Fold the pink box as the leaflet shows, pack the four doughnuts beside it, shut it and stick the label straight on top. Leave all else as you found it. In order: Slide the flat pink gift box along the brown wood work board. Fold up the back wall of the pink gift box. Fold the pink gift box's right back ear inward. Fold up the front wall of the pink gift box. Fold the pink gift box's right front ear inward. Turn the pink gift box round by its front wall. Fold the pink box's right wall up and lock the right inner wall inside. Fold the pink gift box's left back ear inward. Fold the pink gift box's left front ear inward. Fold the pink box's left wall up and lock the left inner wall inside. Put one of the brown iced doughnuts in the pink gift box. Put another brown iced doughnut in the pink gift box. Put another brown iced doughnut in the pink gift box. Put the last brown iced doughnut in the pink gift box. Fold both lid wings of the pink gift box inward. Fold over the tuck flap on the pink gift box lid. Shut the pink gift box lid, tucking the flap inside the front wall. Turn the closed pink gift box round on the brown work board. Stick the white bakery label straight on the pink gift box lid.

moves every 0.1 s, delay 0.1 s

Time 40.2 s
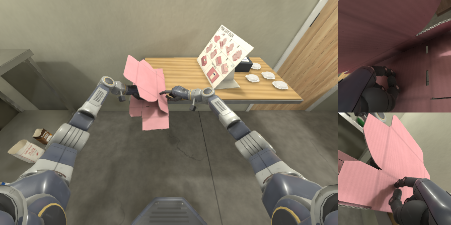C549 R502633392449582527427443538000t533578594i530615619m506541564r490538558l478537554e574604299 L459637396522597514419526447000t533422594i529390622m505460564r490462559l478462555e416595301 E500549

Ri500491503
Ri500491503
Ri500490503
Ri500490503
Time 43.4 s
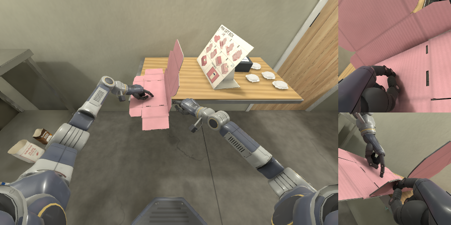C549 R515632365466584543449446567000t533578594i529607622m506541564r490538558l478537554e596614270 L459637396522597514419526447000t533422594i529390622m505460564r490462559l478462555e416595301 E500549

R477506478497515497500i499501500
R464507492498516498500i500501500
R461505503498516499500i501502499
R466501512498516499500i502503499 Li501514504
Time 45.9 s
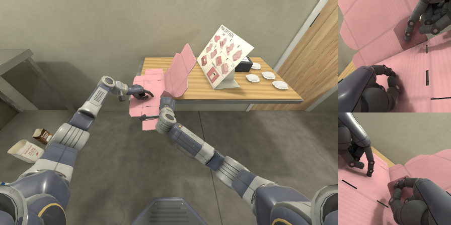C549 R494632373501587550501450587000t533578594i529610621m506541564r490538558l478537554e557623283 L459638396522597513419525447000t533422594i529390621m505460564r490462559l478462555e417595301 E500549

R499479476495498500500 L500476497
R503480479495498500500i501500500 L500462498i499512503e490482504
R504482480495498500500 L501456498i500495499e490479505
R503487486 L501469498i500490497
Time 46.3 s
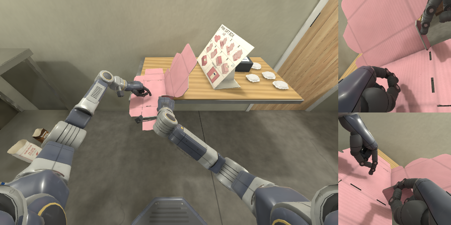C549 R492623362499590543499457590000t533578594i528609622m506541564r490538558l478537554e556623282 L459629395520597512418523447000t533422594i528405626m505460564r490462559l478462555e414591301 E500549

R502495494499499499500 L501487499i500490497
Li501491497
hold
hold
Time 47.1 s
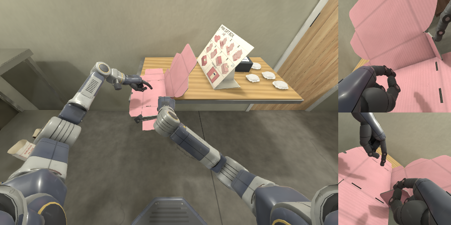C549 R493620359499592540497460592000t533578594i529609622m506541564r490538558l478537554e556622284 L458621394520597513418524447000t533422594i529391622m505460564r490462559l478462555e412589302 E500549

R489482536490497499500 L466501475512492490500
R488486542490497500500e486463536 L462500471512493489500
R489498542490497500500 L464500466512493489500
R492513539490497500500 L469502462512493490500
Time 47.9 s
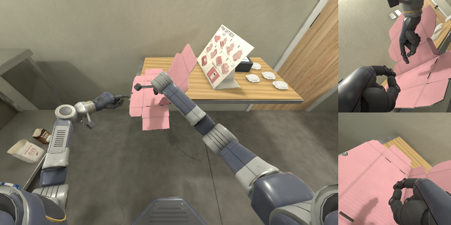C549 R485623388499599511487489599000t533578594i529609622m506541564r490538558l478537554e545600305 L434623368539577551444564447000t533422594i529391622m505460564r490462559l478462555e409622258 E500549

R501508505 L494511451512494489500
L495518455511493490500
R501500499 L498532465511494490500
L503545479511494490500
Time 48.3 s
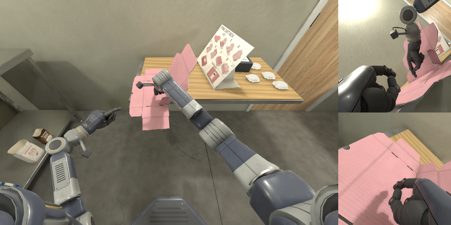C549 R485628391499600503485497599000t533578594i529609622m506541564r490538558l478537554e542596307 L430627348543559568461581455000t533422594i529391622m505460564r490462559l478462555e435634241 E500549

L508554496511494489500
L511553506512494489500
L511543509512494490500
L508530507509494492500
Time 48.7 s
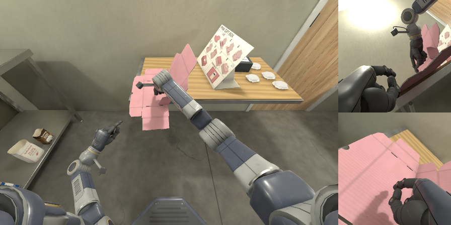C549 R485628391499600504485496599000t533578594i529609622m506541564r490538558l478537554e542597307 L432647345544538582480593468000t533422594i529391622m505460564r490462559l478462555e447635239 E500549

L504515503504496496500
hold
hold
hold
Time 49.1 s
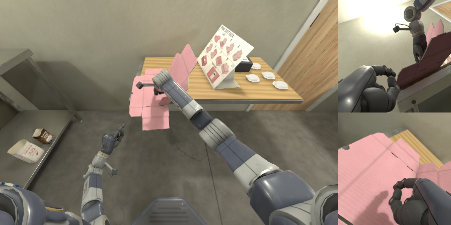C549 R485628391499600504485496599000t533578594i529609622m506541564r490538558l478537554e542597307 L434655347541528587488596475000t533422594i529391622m505460564r490462559l478462555e443635240 E500549

hold
R500509501 L504499518
R500518502 L508499536
R500520501 L510499544
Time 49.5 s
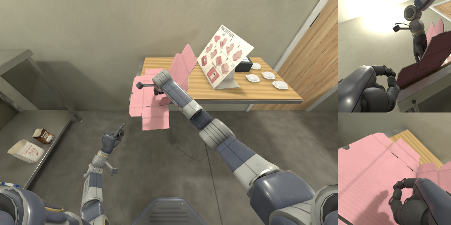C549 R485629392499600504485496599000t533578594i529609622m506541564r490538558l478537554e541597307 L434655350541528587488596475000t533422594i529391622m505460564r490462559l478462555e440635241 E500549

R500516500 L509499544
R501509499 L509498544e487491542
R502509498 L509496541500500501500e498492541
L505485525496503502500e501497516
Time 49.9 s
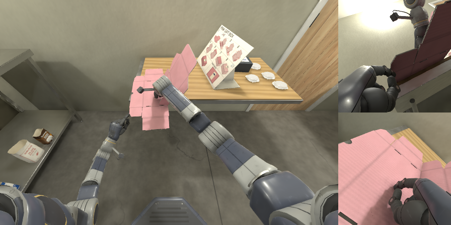C549 R484635393499600506485494599000t533578594i529610621m506541564r490538558l478537554e541599306 L438655370541528587488596475000t533422594i529391622m505460564r490462559l478462555e429632256 E500549

L497473507492505504500
L495468499490506505500
Ri500499500 L499468501490507506500i499496499
R502508498496500498500 L505470506490508506500
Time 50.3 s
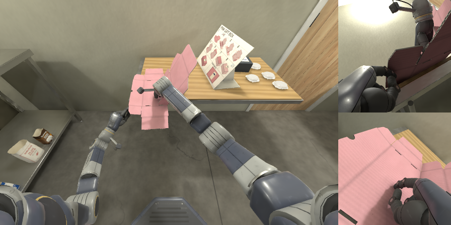C549 R484634393498600507485493599000t533578594i529612621m506541564r490538558l478537554e542599306 L439646376545539580481592466000t533422594i529395623m505460564r490462559l478462555e428631258 E500549

Ri500496501 L510473511490508506500i500495498
Ri501496502 L514477516490508506500i501493497
Ri501496502 L517481519491508507500i501492496
L521485519491509508500i502489496
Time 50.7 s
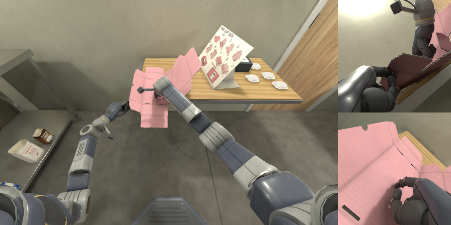C549 R484634393498600508485492599000t533578594i528614619m506541564r490538558l478537554e542599306 L441635380549554568469584456000t533422594i527397624m505460564r490462559l478462555e420628261 E500549

Ri502494503 L523490518491509508500e478478528
Ri502493503 L523495515491509508500i503490496
R502509498i502492503 L522498511491509508500i504489496
Ri502491503 L521501506491509508500i504488495
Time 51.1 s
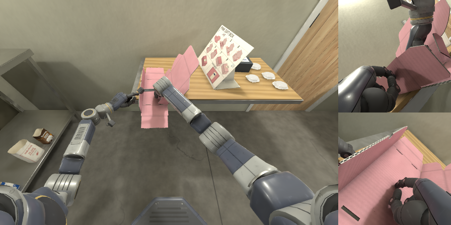C549 R485635393498600507485493599000t533578594i528614620m506541564r490538558l478537554e542599306 L449632386550567554454574451000t533422594i526395623m505460564r490462559l478462555e412619272 E500549

Ri502491503 L518504503492509509500i504489496
L514507503492509510500
Ri501490504 L512507503493509509500i504495498
L508505501495505506500
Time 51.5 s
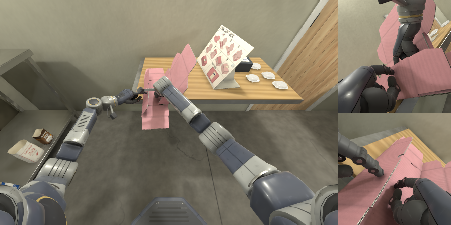C549 R485635393499600506485494599000t533578594i529612620m506541564r490538558l478537554e542599306 L455633388547579539439561449000t533422594i529383619m505460564r490462559l478462555e408611281 E500549

L505503499498502503500
Li502500500
Li502502501
Li502503501
Li502504501
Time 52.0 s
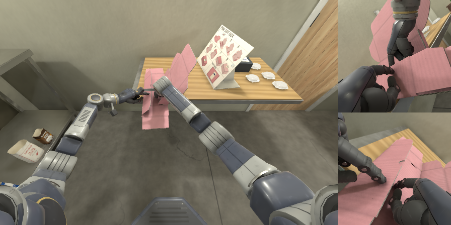C549 R485635393499600506485494599000t533578594i529612621m506541564r490538558l478537554e541599306 L455634388544583535435556449000t533422594i530383619m505460564r490462559l478462555e408608284 E500549

Ri501490503 Li502505502
hold
Li502506502
Ri500488503 Li502507502
Li502508503
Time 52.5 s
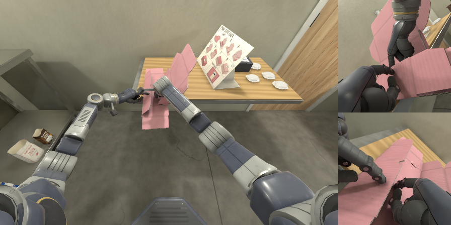C549 R485635393499600506485494599000t533578594i529612621m506541564r490538558l478537554e541599306 L456634389545582535435557449000t533422594i529384619m505460564r490462559l478462555e408608284 E500549

Li502508503
Ri500488504
Li501509503
Ri500487504 Li501510503
hold
Li501510504
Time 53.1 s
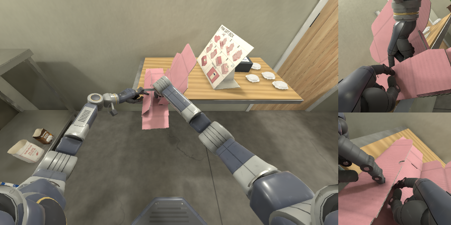C549 R485635393499600506485494599000t533578594i529611621m506541564r490538558l478537554e541599306 L456633389545582535435557449000t533422594i530387619m505460564r490462559l478462555e408608284 E500549

Ri500486504 Li500510504
Li500511504
Li500511504
Ri500486505 Li500511504
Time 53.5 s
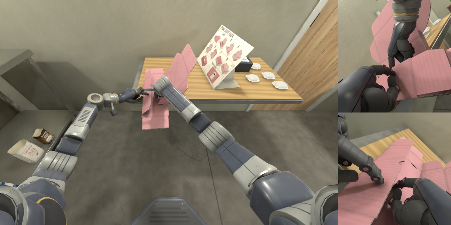C549 R485635393499600506485493599000t533578594i529611621m506541564r490538558l478537554e541599306 L456633389545582535435557449000t533422594i529389621m505460564r490462559l478462555e408608284 E500549

hold
Ri500485505 L502505497499500502500
Ri500486504 L496499487498494503500i500510503
Ri500487504 L489493474497486503500e481510464
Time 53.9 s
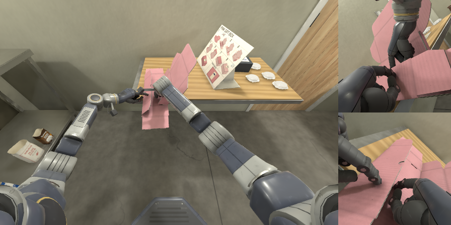C549 R485635393498600507485493599000t533578594i529610622m506541564r490538558l478537554e541599306 L455633388544582536436557448000t533422594i529393622m505460564r490462559l478462555e407609283 E500549

L486492463498482502500i500507502e481514450
Ri500488503 L487496456499482501500i500501500e490519443
L489501452500483500500i501497499e503523440
L493505451499483500500i501495498
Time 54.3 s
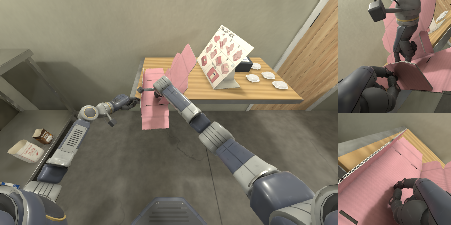C549 R485635393498600507485493599000t533578594i529610621m506541564r490538558l478537554e541599306 L448631372532584544451554432000t533422594i528400625m505460564r490462559l478462555e401615262 E500549

Ri500487503 L506508453497483502500i500493498
L519508459495484503500i500493498
L532507478496484502500i500496499
Ri500486504 L539505498497484501500i500497499
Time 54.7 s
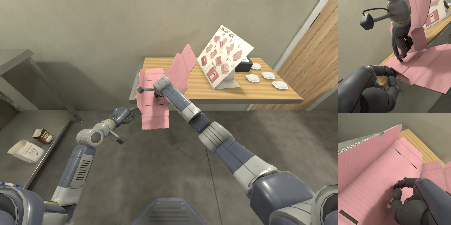C549 R485635393499600506485493599000t533578594i529610621m506541564r490538558l478537554e541599306 L452633354518586548469551420000t533422594i528392622m505460564r490462559l478462555e416628239 E500549

L534502508498487500500i501497499
L525501510498490501500
Ri499486504 L519500511499491501500e488498521
L515498517500488500500i501498499e477495532
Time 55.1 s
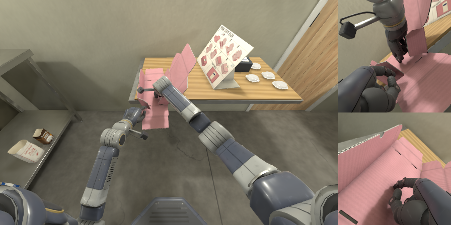C549 R484635393498600506485493599000t533578594i529610621m506541564r490538558l478537554e541599306 L464634358509587549484550415000t533422594i528390622m505460564r490462559l478462555e436634241 E500549

L512497524500485500500e478492543
L508497527500485500500e489491543
L503499525501485500500e499492537
L499501520501486500500e502493529
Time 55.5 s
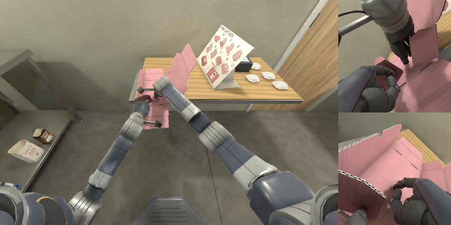C549 R484635393498600507485493599000t533578594i529610621m506541564r490538558l478537554e541599306 L467633368498587549503549413000t533422594i529390621m505460564r490462559l478462555e428631257 E500549

L497502515500487500500
Ri499486504 L497502509500490500500
hold
Li500500499
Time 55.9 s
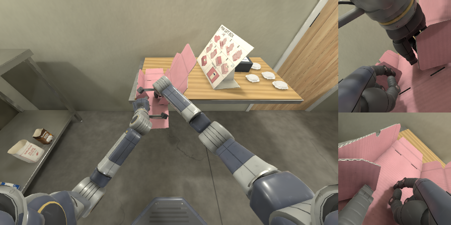C549 R484635393498600507485493599000t533578594i529610621m506541564r490538558l478537554e541599306 L466633373490587549517550415000t533422594i529389621m505460564r490462559l478462555e429629267 E500549

L500500499
Ri499487505 Li499501500
L500500500
hold
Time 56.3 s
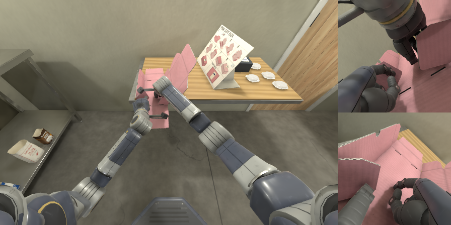C549 R484635393498600507485493599000t533578594i529610622m506541564r490538558l478537554e541599306 L466633373490587549517550415000t533422594i529389620m505460564r490462559l478462555e430629267 E500549

Ri499485504
Li499501501
hold
hold
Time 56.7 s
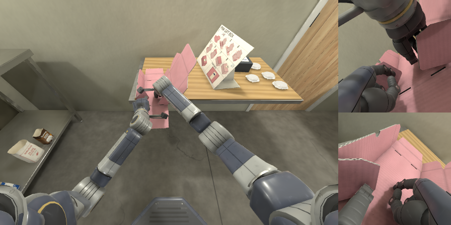C549 R484634393498600507485493599000t533578594i529609622m506541564r490538558l478537554e541599306 L466633374490587549517550415000t533422594i529390621m505460564r490462559l478462555e430629267 E500549

Ri499486503
L506493489499500499500
Ri499487503 L513484476497501499500
R502495495i500489503 L513480472495503499500
R502477495 L507480476495503500500
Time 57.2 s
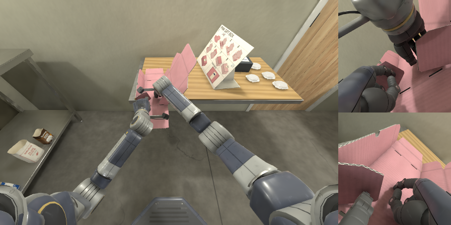C549 R484634393498600507485493599000t533578594i528609622m506541564r490538558l478537554e541599306 L469630369491588547517548414000t533422594i528391621m505460564r490462559l478462555e431629266 E500549

R501462498i499492502 L502480479495502500500
R500455499i500506498 L501480480495502499500
R500452499i500510497 L499478484
R501450499i501510497 L497476489499501500500e493493514
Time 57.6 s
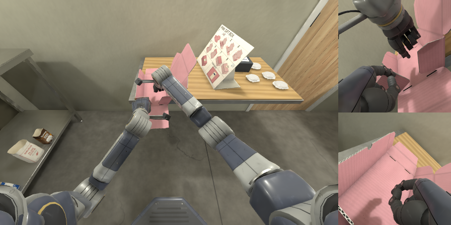C549 R485621392499600504485496599000t533578594i528599625m506541564r490538558l478537554e540594308 L471622359494591541514542410000t533422594i528390621m505460564r490462559l478462555e431629267 E500549

R501463499i501506498 L496474492
R501484499 L495474493
L497482495
hold
